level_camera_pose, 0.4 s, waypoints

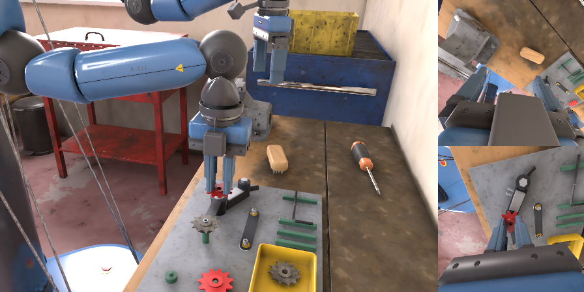R 7 335 523, 0 100 0, 97 0 -26, 20. L 113 200 783, 0 100 0, 25 0 -97, 94. Base. Camera 1202, 1 45 90, 100 -2 0
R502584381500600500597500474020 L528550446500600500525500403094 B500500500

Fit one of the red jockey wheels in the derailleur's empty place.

R502584381500600500597500474000
